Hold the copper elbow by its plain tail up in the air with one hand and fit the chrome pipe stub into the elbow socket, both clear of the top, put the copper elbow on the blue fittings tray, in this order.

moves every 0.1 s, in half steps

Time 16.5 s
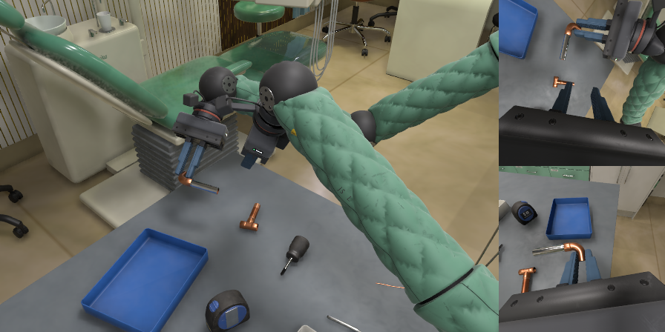C538 R462641425465560428406484531014e581667509 L498622416472586542532467589036e591621302

R464514415513514488500 L590468473
R465516417514514490500 L588470472
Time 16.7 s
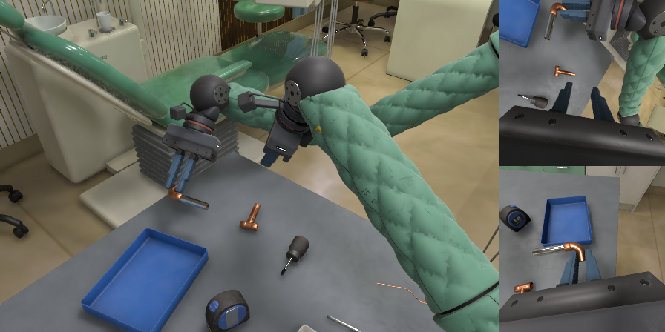C538 R457644414465566434408487536014e576664501 L509618412471586542532468589036e594622297

R466516412513514488500 L584472475
R467516410513514488500 L575476478
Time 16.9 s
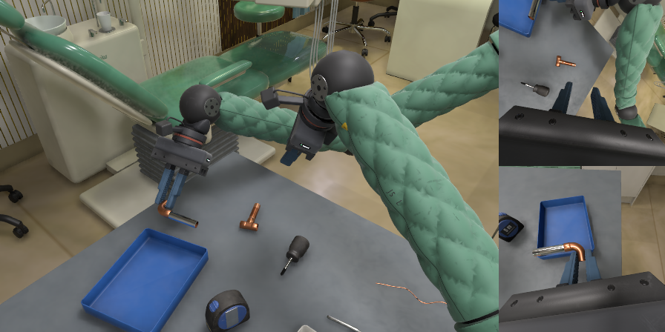C538 R452646404465571439409489540014e572661493 L518615409471586542532467589036e597622292

R467514416512512490500 L556482483499502498500
R468514420512512490500e461448418 L538486489
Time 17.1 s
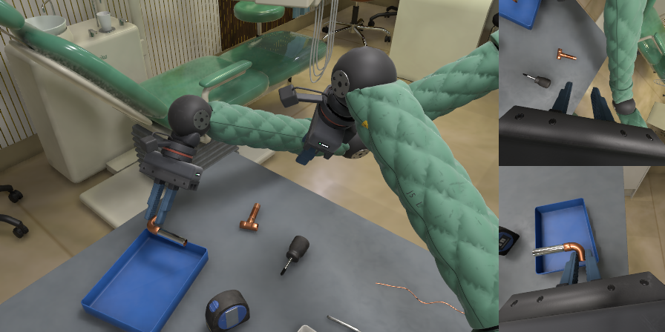C538 R449648395465575443411491544014e568657485 L524613407472586542532468589036e599622289

R470512428512512490500e465448423 L524490495
R478510440510510491500e471452431 L514494498
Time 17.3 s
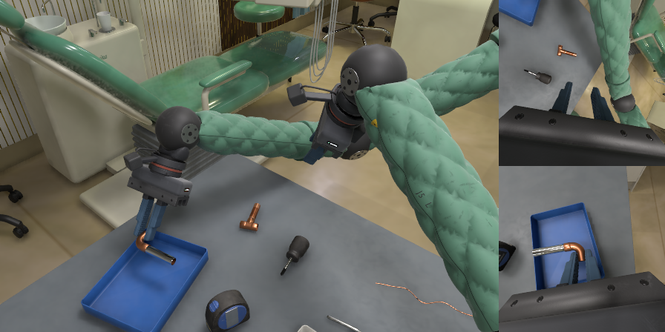C538 R446649389466578447412493546014e565651477 L527612406472586542532467589036e600622288

R486506458505506494500
R491500476503504497500
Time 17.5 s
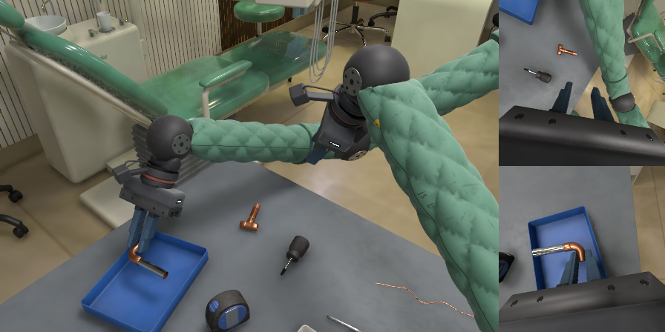C538 R443651382467580451413494549014e563648473 L527612406472586542533467589036e600622287

R497498488
R500498494502502499500
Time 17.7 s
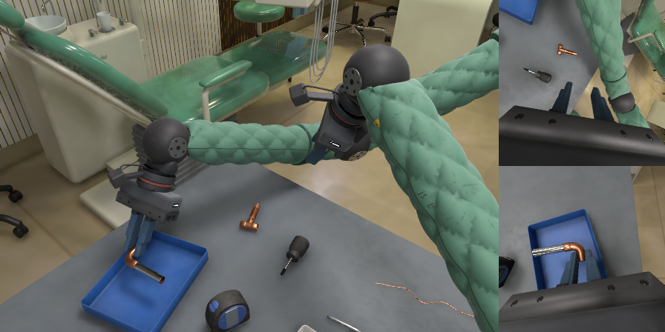C538 R442651380467581452414494550014e562647471 L527612406473587542533467589036e600622287

L502496501
hold
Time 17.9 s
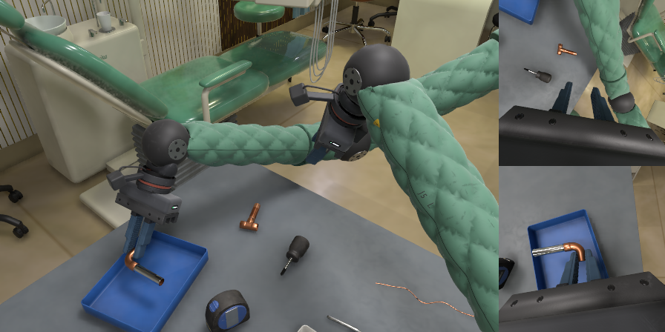C538 R442651380467581452414494550014e562647470 L527612406473587542533467589036e600622287

hold
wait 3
R501498504 L501498504
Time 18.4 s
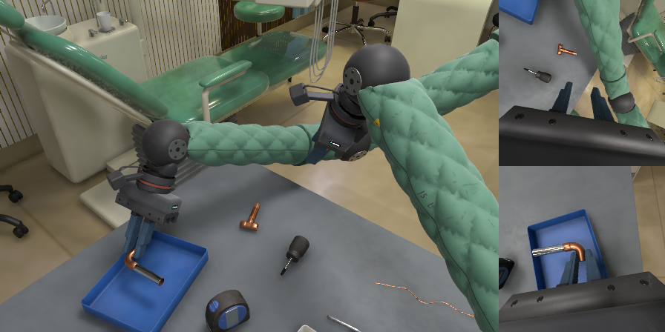C538 R442651380467581453414494550014e562647470 L528612406473587542533467589036e600621287

hold
R501496504 L501498504
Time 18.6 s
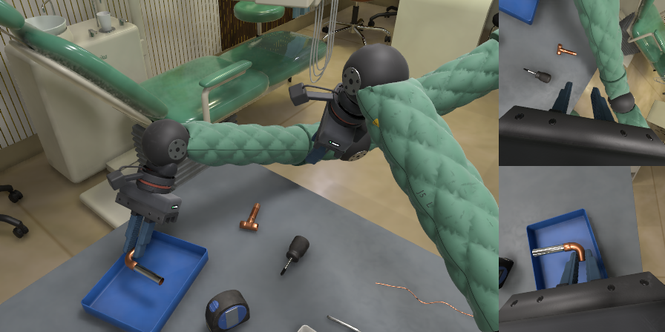C538 R442652381467581453414494550014e562647471 L527612406473587542533467589036e599622288

hold
hold
R502508501498500501500
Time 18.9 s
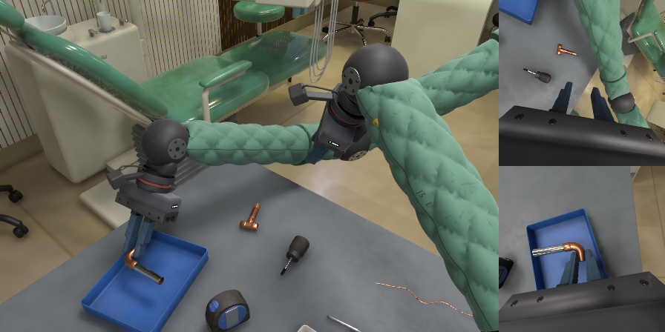C538 R442651381467581453414494550014e562647471 L527612407473587542533467589036e599622288

R502520501498500499500
R502532501
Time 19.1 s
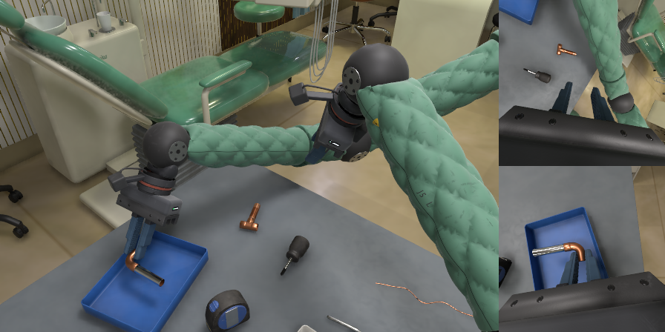C538 R442653381467581452414494551014e563648471 L527612407473587542533467589036e599622288

R502534499498500499500
R502532499498500499500
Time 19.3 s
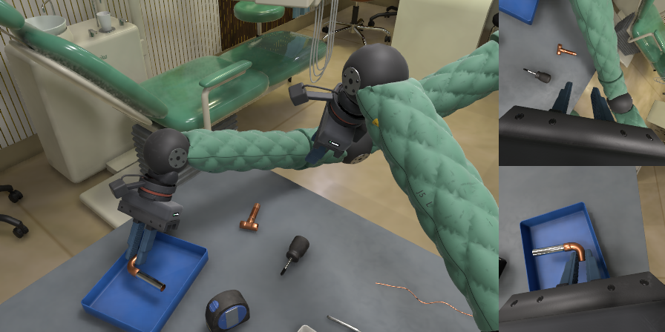C538 R442658381467581451414496550014e564650470 L527612407473587542533467589036e599622288

R502524499
R502516501
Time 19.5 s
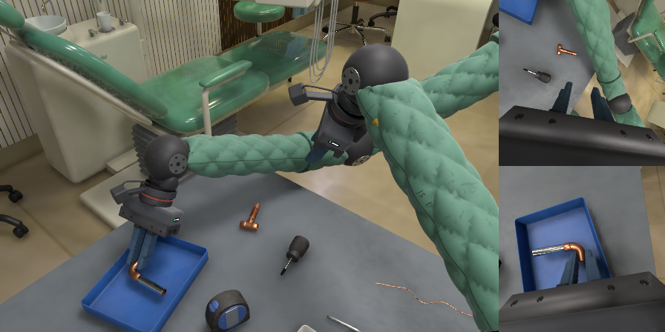C538 R442661381468581451414496550014e565651470 L527612407473587542533467589036e599622288

R502508501
R502502501
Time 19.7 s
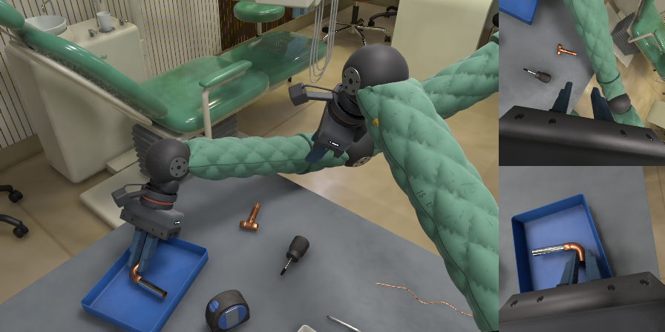C538 R442662381468581451414496551014e565652470 L527612407473587542533467589036e599622288

hold
hold
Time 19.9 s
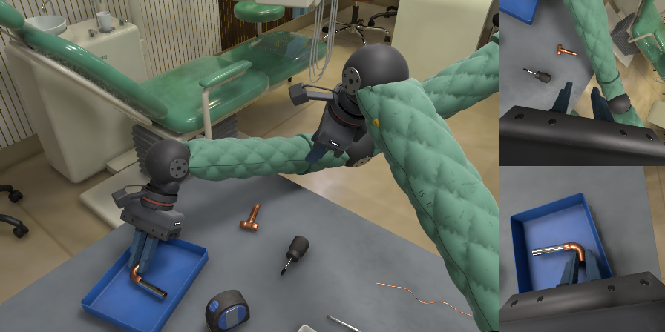C538 R442663381468581451414496551014e565652470 L527612407473587542533467589036e599622288

R502496499499500498516
hold
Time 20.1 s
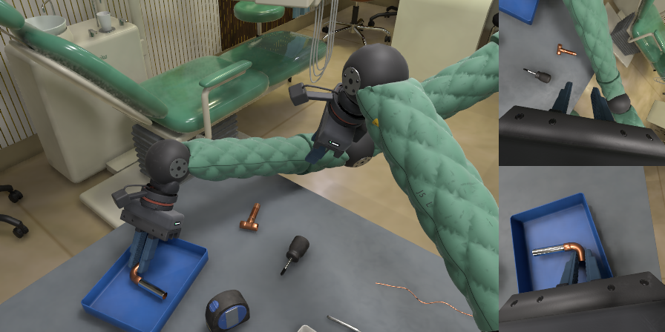C538 R442663381468581451414496551014e565652470 L527612407473587542533467589036e599622288

R502496501
hold
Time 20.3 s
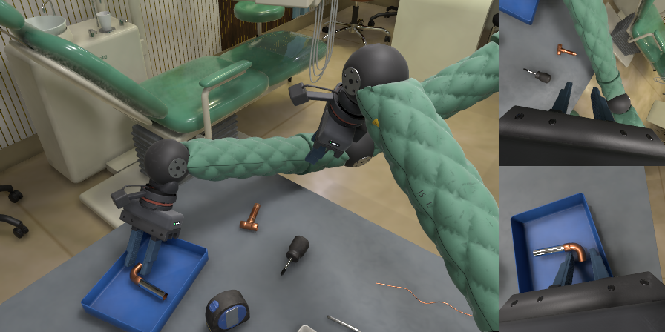C538 R442663381468581451414497551030e565651470 L527612407473587542533467589036e599622288

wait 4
R502496499
hold
hold
hold
R502486499
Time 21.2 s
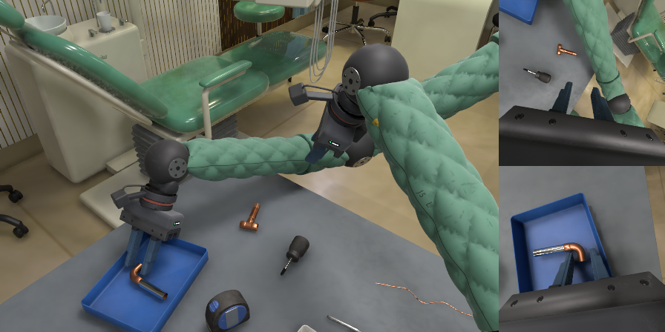C538 R442663381468581451414497551030e565651470 L527612407473587542533467589036e599622288

R502472499
R505456503
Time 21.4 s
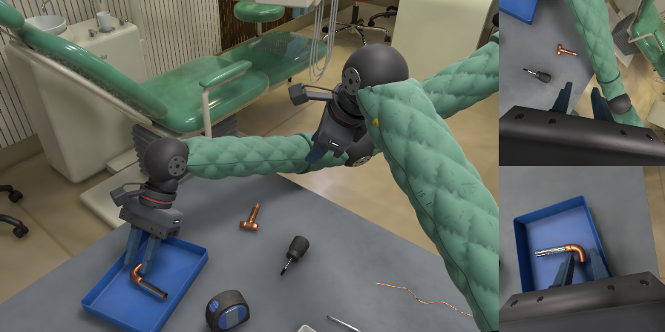C538 R442662380468581451414497551030e565651470 L527612407473587542533467589036e599622288

R506442507e485474498
R510428514e485472505
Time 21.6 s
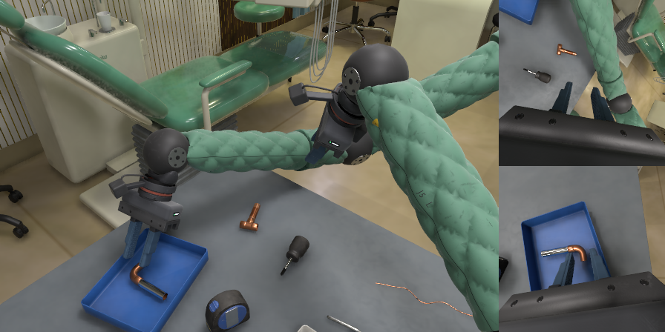C538 R443655381468581451414497551030e564649470 L527612407473587542533467589036e599622288

R515416521e484472509
R519414528e484474511
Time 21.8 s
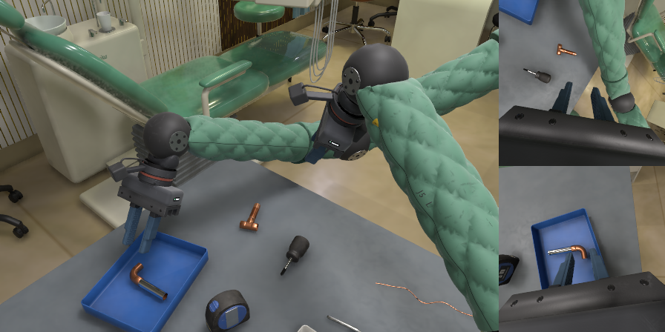C538 R444647383468581451414497551030e562647473 L527612407473587542533467589036e599622288

R519420530e487476512
R518428526
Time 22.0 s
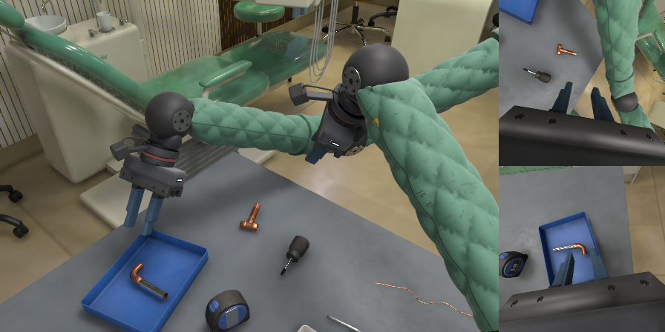C538 R446639386468581451414497551030e561645475 L527612407473587542533467589036e599622288

R517436522
R513452517
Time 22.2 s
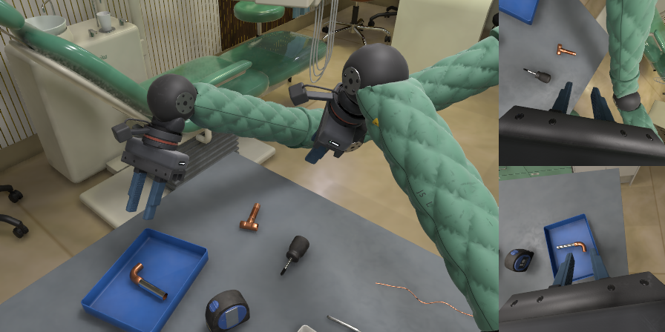C538 R447632388468581451414497551030e560644477 L527612407473587542533467589036e599622288

R510466512
R506480507
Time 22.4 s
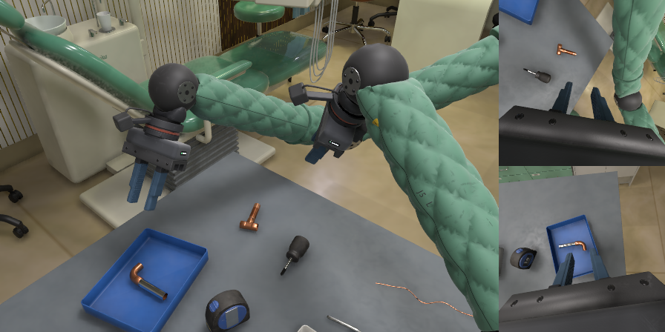C538 R448629390468581451414497551030e560643477 L527612407473587542533467589036e599622288

R503490503
hold
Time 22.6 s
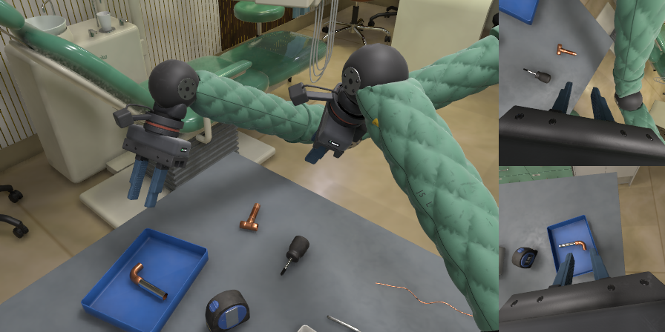C538 R448628390468581451414497551030e560643477 L527612407473587542533467589036e599622288

hold
hold
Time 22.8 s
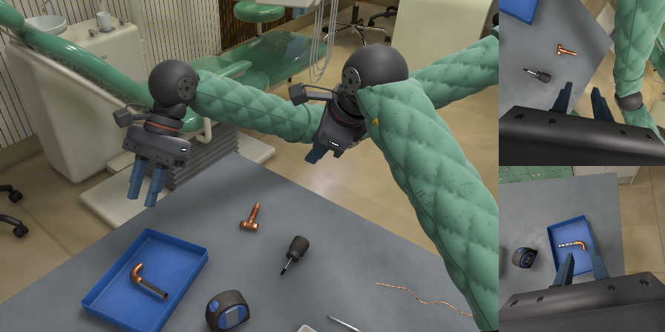C538 R448628390468581451414497551030e560643477 L527612407473587542533467589036e599622288

hold
hold
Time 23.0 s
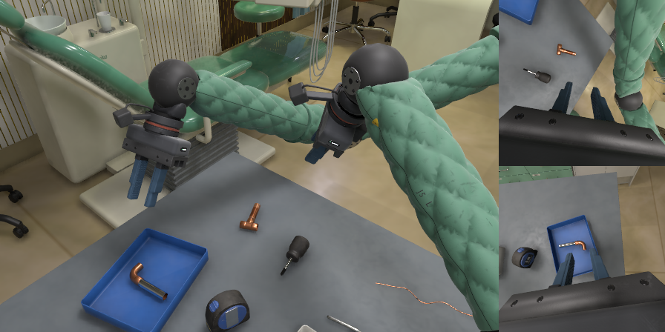C538 R448628390468581451414497551030e560643477 L527612407473587542533467589036e599622288

hold
hold
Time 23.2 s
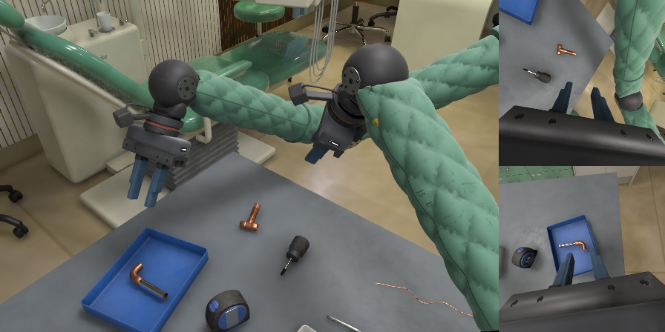C538 R448628390468581451414497551030e560643477 L527612407473587542533467589036e599622288

hold
hold
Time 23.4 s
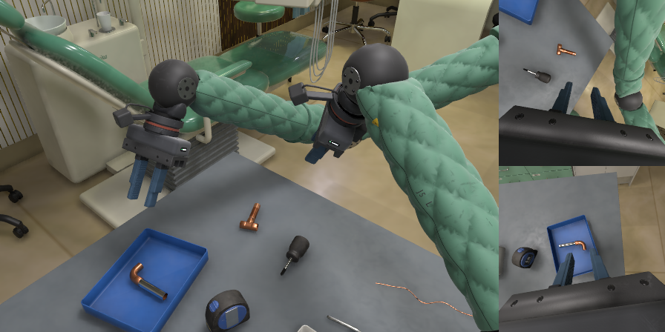C538 R448628390468581451414497551030e560643477 L527612407473587542533467589036e599622288

done
